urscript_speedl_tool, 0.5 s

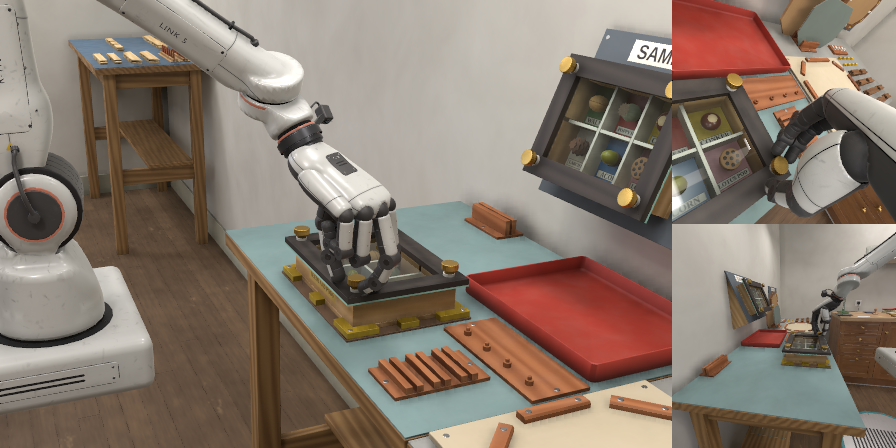R 31 465 1101, -1 100 -1, 83 0 -55, 32, tips 21 40 177, 34 93 178, 9 93 178, -14 57 94, -31 56 84. Base. Camera 555, 0 33 94, 100 -1 0

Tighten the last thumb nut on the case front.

speedl(in_tool([-0.003, 0.002, -0.001, 0.01, 0.00, -0.50]), a=5)
rq_move(195)
set_thumb([0.000, 0.000, 0.000])
set_index([0.000, 0.000, 0.000])
set_middle([0.000, 0.000, 0.000])
set_ring([0.000, 0.000, 0.000])
set_little([0.000, 0.000, 0.000])
set_base([0.000, 0.000, 0.000])
